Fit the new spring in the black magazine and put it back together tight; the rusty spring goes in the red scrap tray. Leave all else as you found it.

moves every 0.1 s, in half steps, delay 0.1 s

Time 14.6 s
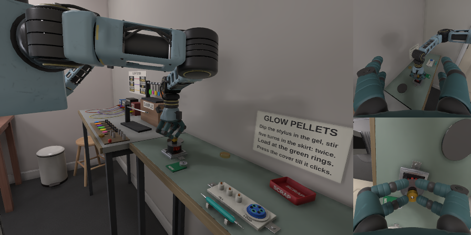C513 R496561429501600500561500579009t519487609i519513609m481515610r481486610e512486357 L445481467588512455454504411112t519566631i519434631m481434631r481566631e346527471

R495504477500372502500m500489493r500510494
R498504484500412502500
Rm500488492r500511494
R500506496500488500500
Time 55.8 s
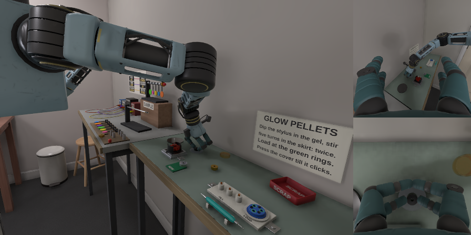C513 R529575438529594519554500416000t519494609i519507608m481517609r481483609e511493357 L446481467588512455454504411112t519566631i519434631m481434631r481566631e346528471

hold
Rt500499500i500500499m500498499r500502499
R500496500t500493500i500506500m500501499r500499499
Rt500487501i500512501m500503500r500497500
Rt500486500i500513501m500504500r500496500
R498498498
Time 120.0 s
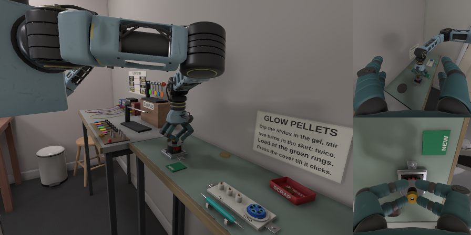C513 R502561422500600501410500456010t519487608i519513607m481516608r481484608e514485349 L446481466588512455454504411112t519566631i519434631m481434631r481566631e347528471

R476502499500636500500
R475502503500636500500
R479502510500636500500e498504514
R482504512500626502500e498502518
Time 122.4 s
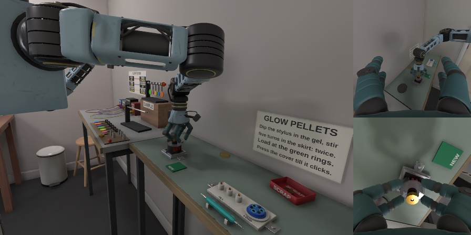C513 R505562424500600500451500413030t519477609i519523609m481523609r481477610e513485350 L446481467588512455454504411112t519566631i519434631m481434631r481566631e346527470

R502498520500366500500
R497498522500366500500
R491498521500364500500
R486500518502364500500
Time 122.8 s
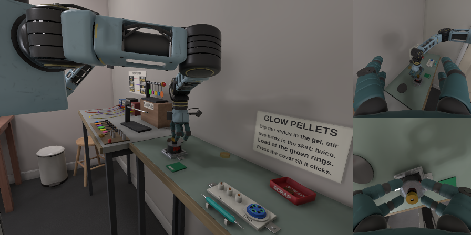C513 R505562428500600499533500406030t519477609i519523609m481523609r481477610e513485354 L446481467588512455454504411112t519566631i519434631m481434631r481566631e347528470

R482500514502364500500
R481498510502364500500
R479498508500364500500e496496518
R475498503500364500500e496492514
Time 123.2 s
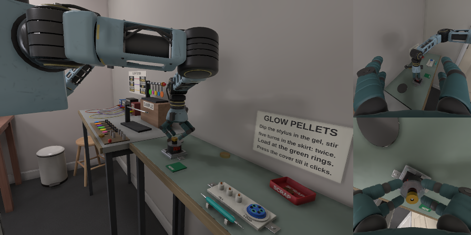C513 R502562431500600500597500474030t519477609i519523609m481523609r481477610e512485358 L446481467588512455454504411112t519566631i519434631m481434631r481566631e346528470

R476500497500366500500 Le502500502
R477500491500366500500
R479500487500366500500e503496494
R482498484500364500500e503490494 Le504500502
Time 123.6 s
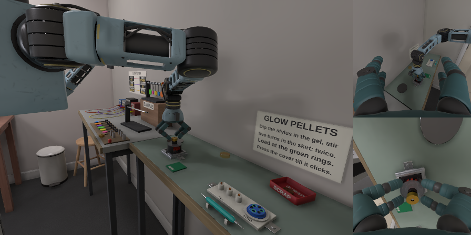C513 R498562430500600500589500546030t519477609i519523609m481523609r481477610e512485358 L445481467588512455454504411112t519566631i519434631m481434631r481566631e346528470

R484498480500364500500
R490498479500364500500
R495500477500372500500
R498500484498412500500
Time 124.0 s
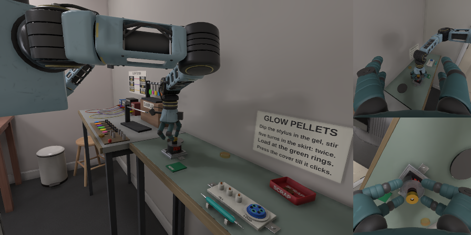C513 R496562427501600500523499597030t519477609i519523609m481523609r481477610e512483356 L445481467588512455454504411112t519566631i519434631m481434631r481566631e347528471

hold
hold
R498500498500498502500
R498498498
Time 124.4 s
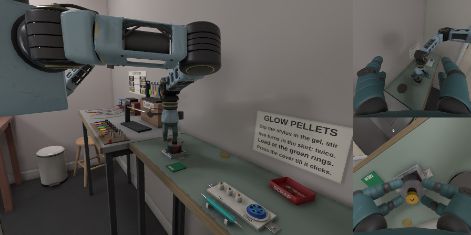C513 R495562426501600500495500600030t519477609i519523609m481523609r481477610e513483355 L446481467588512455454504411112t519566631i519434631m481434631r481566631e347528471

hold
hold
R500498500500504498500t500505500i500495500m500495500r500505500
R500498500500506498500
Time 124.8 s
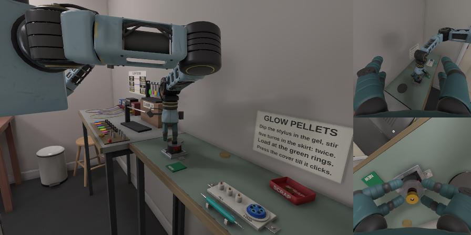C513 R495562426500600500495500600028t519478609i519522609m481523609r481478610e513483355 L446481467588512455454504411112t519566631i519434631m481434631r481566631e347528471

Rt500505500i500495500m500495500r500506500
Rt500505500i500495500m500495500r500506500
Rt500504500i500495500m500495500r500501500
R498500498500504500500t500503498i500495497m500495497r500506496
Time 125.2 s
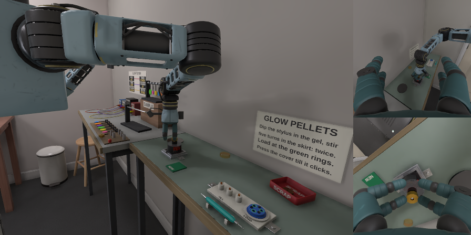C513 R496562426501600500498500600017t519484609i519517609m481518609r481483610e513483355 L446481467588512455454504411112t519566631i519434631m481434631r481566631e347528471

R498500502500522500500t500504496i500493494m500492494r500509493
R499500506500548500500t500501498i500498497m500496496r500506496
R501500512502584500500t500498500i500501500m500498498r500503498
R504500517502612500500i500503502e496500520
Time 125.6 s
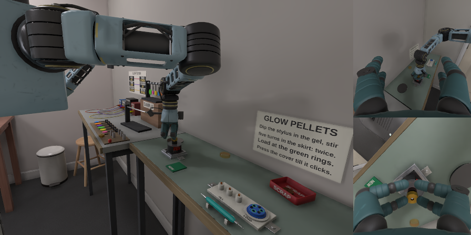C513 R496562427500600500517500599008t519487606i519511605m481516607r481485608e513484356 L446481467588512455454504411112t519566631i519434631m481434631r481566631e347528471

R508500517502628500500
R512500516500634500500
R516502514500634500500t500501500i500499500m500498500r500503499
R521502509502636500500t500502500
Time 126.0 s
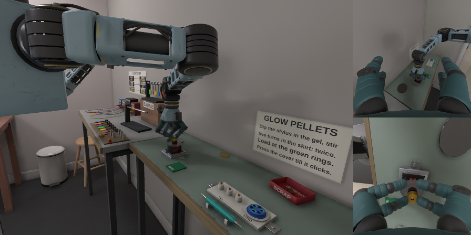C513 R497562430500600500582500557013t519485607i519514607m481515607r481486607e512484358 L445481467588512455454504411112t519566631i519434631m481434631r481566631e346528471

R522502505502636500500i500498499m500497499r500503499
R522502499502636500500t500502500i500497499m500496499r500504499e500502498
R523502495500634500500t500502499i500497499m500495498r500506498e500500496
R522502488500634498500t500503499i500497499m500494498e503496488
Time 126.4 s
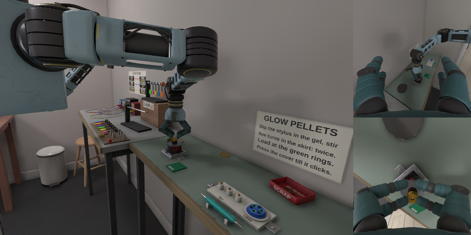C513 R502561431500600500594500466008t519487607i519511606m481515607r481486607e512485358 L446481467588512455454504411112t519566631i519434631m481434631r481566631e346527470

R518502484500634498500t500503499i500497499m500493497r500507497
R516502482500636498500t500498503i500504503m500499502r500500502
R513502477502636500500
R507504475502636500500t500497502m500498502r500500502
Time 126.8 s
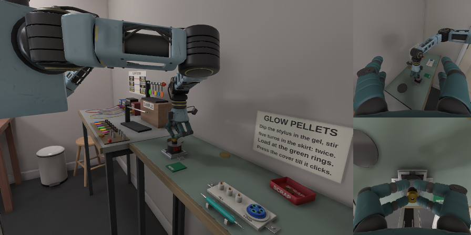C513 R505561428500600500536500407009t519487609i519512608m481515608r481486608e513485355 L445481467588512455454504411112t519566631i519434631m481434631r481566631e347528471

R501504474500634500500m500498502
R497506475500634500500
R493506477498636500500e502500484
R488506478498636500500r500501501e501496488
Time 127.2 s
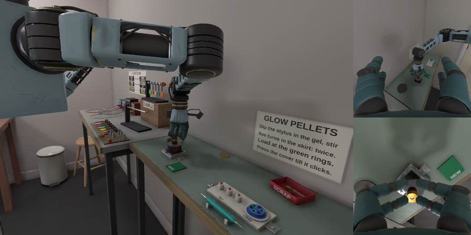C513 R505561424500600501454501411012t519486609i519514609m481514609r481485609e513485350 L445481466588512455454504411112t519566631i519434631m481434631r481566631e347528471

R484506482498636500500
R482506484500636500500r500502501
R479506489500634500500m500498501
R477508493498634500500
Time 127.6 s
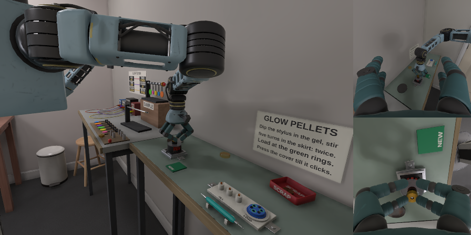C513 R501561421500600501403500476012t519486609i519514609m481515609r481485609e514485348 L445481467588512455454504411112t519566631i519434631m481434631r481566631e347528471

R476508499498634500500
R477508503498636502500
R479508508500636502500e498504516
R482508512500628502500r500502500
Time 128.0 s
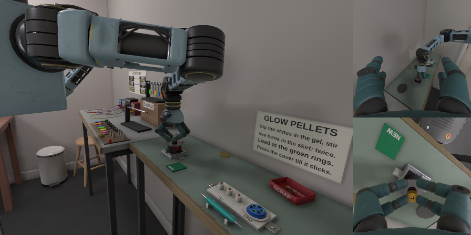C513 R498561422501600501412500548012t519486609i519514609m481514610r481485610e513487349 L445481466588512455454504411112t519566631i519434631m481434631r481566631e347528471

R489508509498588502500
R496508503498542502500
Rm500498500
Rr500503500
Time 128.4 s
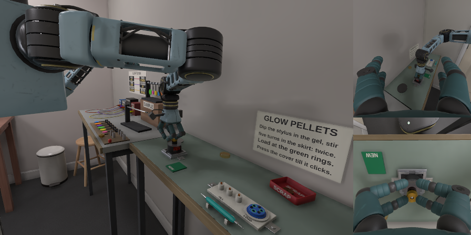C513 R496561424501600500446500584012t519486609i519514609m481514609r481485609e513487351 L445481467588512455454504411112t519566631i519434631m481434631r481566631e347528471

hold
Rt500494500i500506500m500504500r500497500
R500508498500496502500t500491500i500509500m500509500r500492500
R500506496500492502500m500510500r500490500
R503504494500474500500i500505500m500509501r500490501
